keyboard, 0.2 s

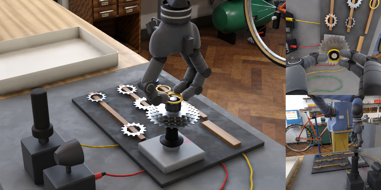R 69 473 866, 1 100 1, 83 -1 56, 28, tips 0 -25 158, 15 25 160, -15 25 160. Camera 630, 0 47 88, 100 -1 0

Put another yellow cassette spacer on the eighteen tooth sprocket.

> f2 x15
